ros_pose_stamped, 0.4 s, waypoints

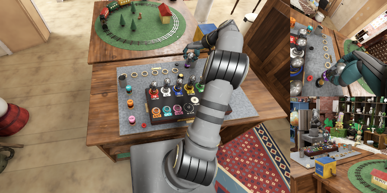R 549 -169 219, 0 0 -100, 71 71 0, 27, tips 12 18 104, 18 58 106, 4 57 105. Base. Head -9 56. Camera 10 148 725, 55 -8 -83, -15 -99 0
pose: {position: {x: 0.5488, y: -0.1689, z: 0.2189}, orientation: {x: 0.383, y: 0.924, z: 0.002, w: 0.001}}
gripper: {position: 0.0270}
thumb: {thumb_x: 0.0125, thumb_y: 0.0183, thumb_z: 0.1044}
index: {index_x: 0.0178, index_y: 0.0584, index_z: 0.1055}
middle: {middle_x: 0.0036, middle_y: 0.0575, middle_z: 0.1049}
base: {forward: 0.0000, left: 0.0000, turn_left: 0.000}
head: {pan: -0.150, tilt: 0.980}

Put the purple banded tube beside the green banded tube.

pose: {position: {x: 0.4889, y: -0.2866, z: 0.2338}, orientation: {x: 0.383, y: 0.924, z: 0.000, w: 0.000}}
gripper: {position: 0.0121}
thumb: {thumb_x: 0.0135, thumb_y: 0.0307, thumb_z: 0.1015}
index: {index_x: 0.0172, index_y: 0.0493, index_z: 0.1035}
middle: {middle_x: 0.0038, middle_y: 0.0547, middle_z: 0.1039}
base: {forward: 0.0001, left: 0.0002, turn_left: 0.000}
